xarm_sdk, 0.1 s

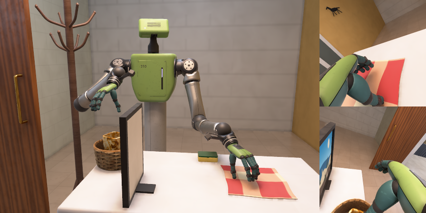R 577 -113 1076, 34 16 -93, 88 -42 25, 96, tips 15 -21 118, 21 115 119, 4 115 120, -12 116 116, -28 112 97. L 651 464 831, 32 10 -94, -77 -55 -32, 78, tips 13 -2 125, 21 -95 125, 4 -95 125, -12 -95 121, -28 -96 107. Camera 1623 281 1305, -97 -15 -19, -15 99 -1
right.set_servo_cartesian([576.6, -112.9, 1075.9, 165.2, -16.5, 68.9])
right.set_gripper_position(850)
right.move_thumb(14.7, -20.7, 117.8)
right.move_index(20.7, 114.8, 118.6)
right.move_middle(3.9, 115.3, 120.2)
right.move_ring(-12.2, 115.8, 116.4)
right.move_little(-28.0, 111.8, 96.9)
left.set_servo_cartesian([651.1, 464.0, 830.5, -161.0, -5.6, -56.4])
left.set_gripper_position(687)
left.move_thumb(12.6, -2.1, 124.8)
left.move_index(20.9, -94.6, 125.5)
left.move_middle(3.6, -94.7, 125.5)
left.move_ring(-12.3, -94.9, 121.5)
left.move_little(-28.0, -95.7, 106.7)

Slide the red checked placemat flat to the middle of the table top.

right.set_servo_cartesian([576.6, -113.0, 1075.6, 165.2, -16.5, 68.9])
right.move_thumb(14.6, -20.9, 117.7)
right.move_index(20.7, 114.7, 118.7)
right.move_middle(4.2, 114.7, 120.5)
right.move_ring(-12.6, 115.3, 116.8)
right.move_little(-28.4, 112.7, 95.5)
left.set_servo_cartesian([651.3, 413.2, 827.5, -161.0, -5.6, -56.4])
left.set_gripper_position(737)
left.move_thumb(17.1, 3.7, 123.8)
left.move_index(20.9, -95.0, 125.7)
left.move_middle(3.6, -95.5, 125.5)
left.move_ring(-12.2, -95.3, 121.6)
left.move_little(-28.0, -95.5, 107.0)
